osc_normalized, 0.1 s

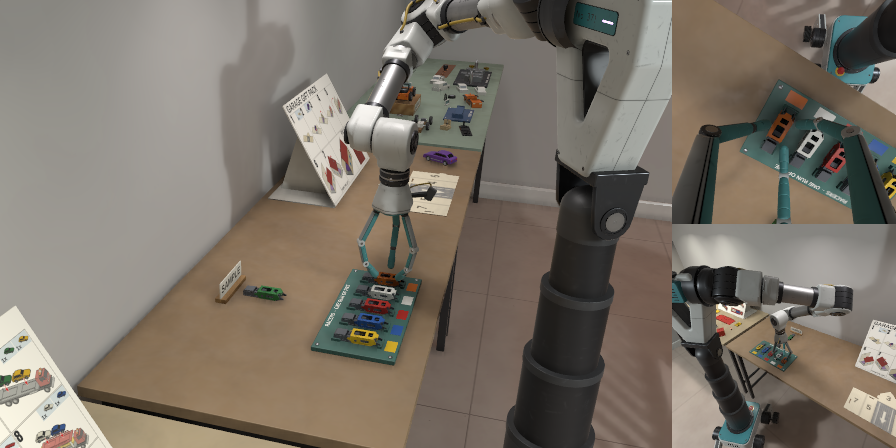R 253 -304 45, -1 -3 -100, 44 90 -3, 42, tips 0 -29 199, 23 13 199, -23 13 199. Base. Camera 641 972 746, -19 -89 -41, -98 19 3

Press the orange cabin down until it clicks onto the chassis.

[0.000, 0.000, 0.000, 0.000, 0.000, 0.000, 0.51, 0.000, 0.000, 0.000, 0.000, 0.000, 0.000, 0.000, 0.000, 0.000, 0.000, 0.000, 0.000]
